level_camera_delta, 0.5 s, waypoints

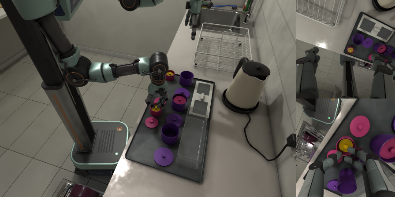R 40 649 573, 0 100 1, 92 0 39, 8, tips 0 -18 146, 12 12 147, -12 3 142. L 215 435 892, 0 100 0, 0 0 -100, 126, tips 0 75 145, 12 -74 147, -12 -74 147. Base. Camera 726, 0 73 69, 100 0 0

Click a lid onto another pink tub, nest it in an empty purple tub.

R478510439500482499512t500498500i500505500m500515504 L500500499500500500500 B500500500
